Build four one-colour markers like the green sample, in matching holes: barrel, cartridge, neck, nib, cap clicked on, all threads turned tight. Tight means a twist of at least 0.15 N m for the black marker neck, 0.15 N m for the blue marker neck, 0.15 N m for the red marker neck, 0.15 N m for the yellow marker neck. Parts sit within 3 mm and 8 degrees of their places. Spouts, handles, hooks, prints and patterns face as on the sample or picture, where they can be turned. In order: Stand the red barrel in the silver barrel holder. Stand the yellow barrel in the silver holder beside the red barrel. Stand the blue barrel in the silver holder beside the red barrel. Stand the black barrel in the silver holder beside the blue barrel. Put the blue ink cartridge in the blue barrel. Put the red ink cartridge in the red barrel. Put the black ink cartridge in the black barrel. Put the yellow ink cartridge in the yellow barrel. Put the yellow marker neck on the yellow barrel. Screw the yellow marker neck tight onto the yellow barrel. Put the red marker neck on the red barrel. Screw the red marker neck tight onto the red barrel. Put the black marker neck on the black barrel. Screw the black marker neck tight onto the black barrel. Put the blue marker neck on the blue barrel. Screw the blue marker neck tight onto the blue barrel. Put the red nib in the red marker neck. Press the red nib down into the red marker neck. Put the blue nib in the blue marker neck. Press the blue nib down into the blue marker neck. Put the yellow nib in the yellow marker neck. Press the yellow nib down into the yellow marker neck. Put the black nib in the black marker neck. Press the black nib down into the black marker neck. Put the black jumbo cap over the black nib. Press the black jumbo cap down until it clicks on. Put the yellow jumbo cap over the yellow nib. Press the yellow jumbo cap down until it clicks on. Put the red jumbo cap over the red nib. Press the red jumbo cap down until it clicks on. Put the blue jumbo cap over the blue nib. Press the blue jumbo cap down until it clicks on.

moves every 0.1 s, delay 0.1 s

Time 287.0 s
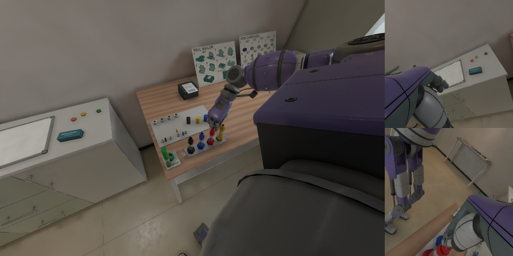C550 R529610342500600500431500428000t515540625i517551626m506544568r490541561e591530319 L383533256500600500570500429096t515512623i521394624m504394625r487393622e391532180 E455550

R494499506m500500501
R496500505
R497500503t500506498i501495498
Rt500508497i501493497m500500498r500501498
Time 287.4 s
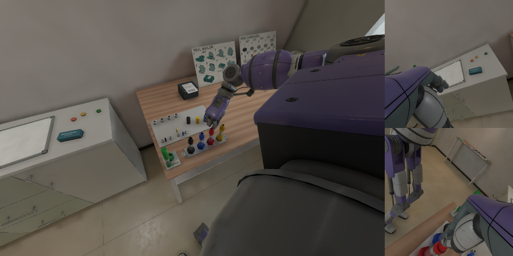C550 R526610345500600500431500428000t516541624i517550625m506544569r490541561e589531321 L383533256500600500570500429096t515512623i521394624m504394625r487393622e391532180 E455550

R500500500i501492497m500500497r500501497
R503498497t500507498i501493498
R506496494t500505499i500495498
R505487495r500500501
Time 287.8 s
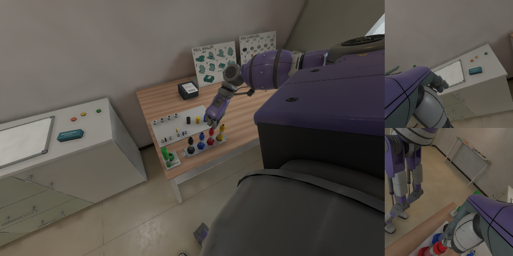C550 R527609344500600500431500428000t515541624i517552626m506544566r490542558e590531320 L383533256500600500570500429096t515512623i521394624m504394625r487393622e391532180 E455550

R502481498m500500501r500499502
R500486500
R500495500i501494498
Rt501506498i501493498
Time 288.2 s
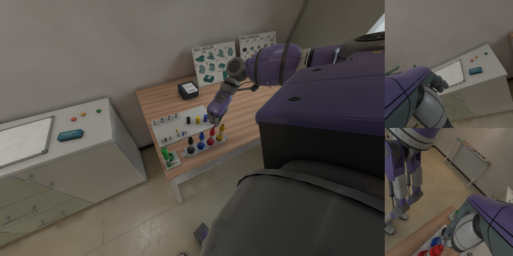C550 R528604343500600500431500428000t515541624i517552625m506544567r490541560e592529318 L383533256500600500570500429096t515512623i521394624m504394625r487393622e391532180 E455550

Rt501507498i501492498r500501499
Rm500500499
R500500500t501502499i501497499m500500501r500500501
R500499500t501492500i499510501m500500505r500499504
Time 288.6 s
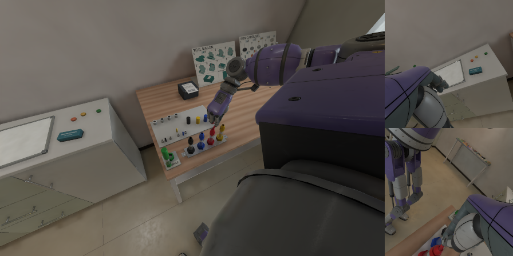C550 R528604343500600500431500428000t514541624i517551625m506544567r490542559e592529318 L383533256500600500570500429096t515512623i521394624m504394625r487393622e391532180 E455550

Rt500485500i498520501m500500506r500498507
R500499501i498517500m500500506r500499505
R499500505t500491500
R498502509r500500501
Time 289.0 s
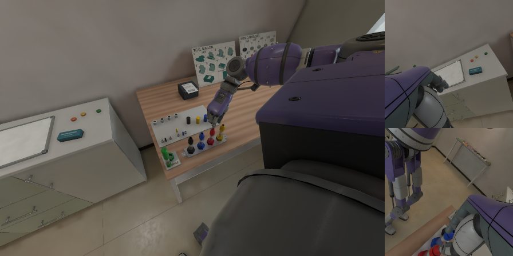C550 R528603343500600500431500428013t515527624i515566626m506544573r490540565e592529318 L383533256500600500570500429096t515512623i521394624m504394625r487393622e391532180 E455550

R498503509
R498502506
R499500503
hold
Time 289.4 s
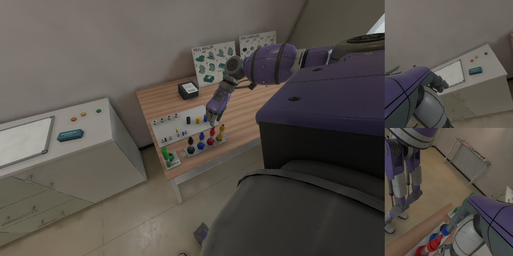C550 R527604347500600500431500428015t515526624i515568626m506544574r490540566e590530320 L383533256500600500570500429096t515512623i521394624m504394625r487393622e391532180 E455550

hold
hold
R501501500500507500500
R501500499501514500500
R501500499501516500500
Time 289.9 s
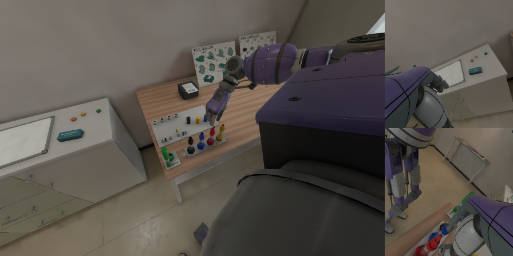C550 R527604347500600500430500429015t515526624i515568626m506544574r490540566e591530319 L383533256500600500570500429096t515512623i521394624m504394625r487393622e391532180 E455550

R500500499500516500500
R500500499500516500500e510498490
R501500499500516500500
R500500499500516500500
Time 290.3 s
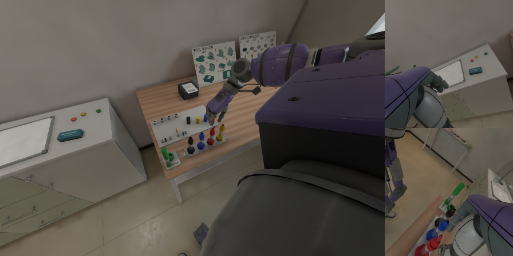C550 R527604347500600500415500448015t515526624i515568626m506544574r490540566e595527315 L383533256500600500570500429096t515512623i521394624m504394625r487393622e391532180 E455550

R500500498500516500500
R500500499500515501500
R501500499500515500500
R501500499500516500500
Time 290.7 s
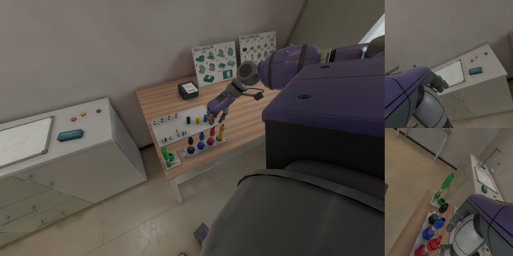C550 R527604346500600500404500473015t515526624i515568626m506544574r490540566e598525311 L383533256500600500570500429096t515512623i521394624m504394625r487393622e391532180 E455550

R500499499501517500500
R500500499501517500500
R501500499500515500500
R501500499500509500500
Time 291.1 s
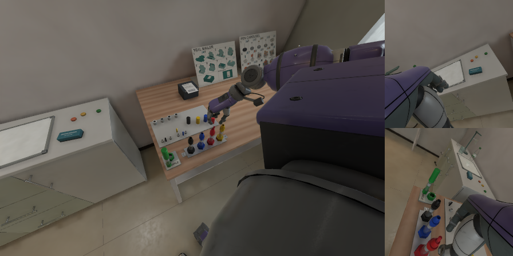C550 R528604346501600501400501499015t515526624i515568626m506544574r490540566e601522306 L383533256500600500570500429096t515512623i521394624m504394625r487393622e391532180 E455550

R500500500
hold
hold
R500499500t500504500i500497500
R500499500500499500500t500506500i500495500
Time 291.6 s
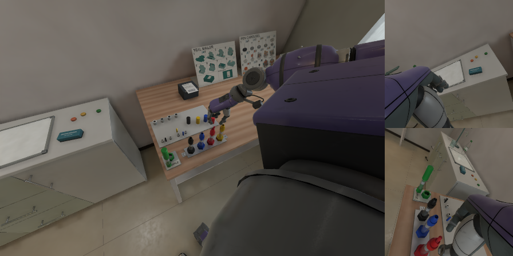C550 R528604345501600501400501507015t515526624i515568626m506544574r490540566e602520305 L383533256500600500570500429096t515512623i521394624m504394625r487393622e391532180 E455550

R500499498500492500500i500494500
R500499496499485500500t500505500i500494500
R500500496499482500500t500504500i501494500
R500501496500482500500t500504500i501494500
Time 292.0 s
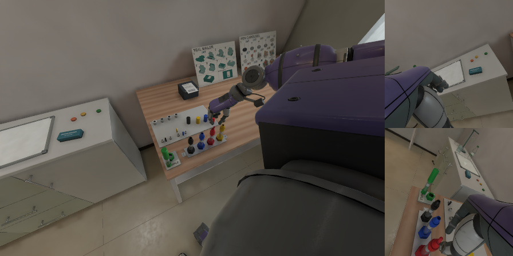C550 R528603344501600500400501495007t515531624i515562626m506544574r490540566e601522306 L383533256500600500570500429096t515512623i521394624m504394625r487393622e391532180 E455550

R500500496500482501500t500504500i501494500
R500500495500482500500t500504500i501494500
R500500495500482500500t500504500i501494500
R500500496500483500500t499505500
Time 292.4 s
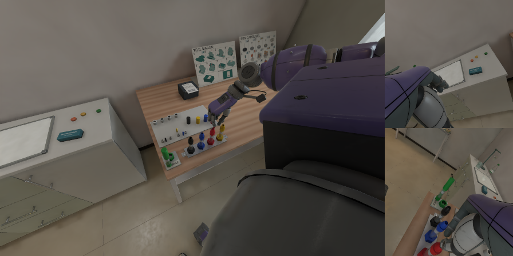C550 R528604342500600500405500468000t515536624i516555626m506544574r490540566e599524310 L383533256500600500570500429096t515512623i521394624m504394625r487393622e391532180 E455550

R500500498499489500500t500505500i500497499
hold
Rt500505498i500496498m500500499r500500499
Rt500503499i500499500
